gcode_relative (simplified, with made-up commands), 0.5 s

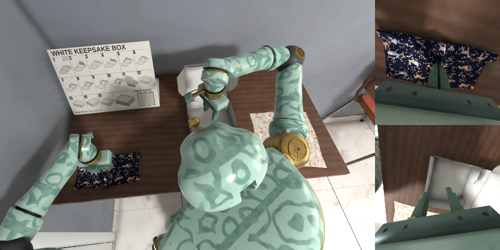R 412 -203 164, -1 0 -100, 100 -10 -1, 42. L 544 229 30, 0 0 -100, -56 -83 0, 2. Base. Camera 150 106 764, 40 -30 -87, -63 -78 -2

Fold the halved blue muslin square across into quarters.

T2 G91 G1 X-0.6 Y-1.1 Z16.2 A0.0 B0.0 C0.0 S2.4
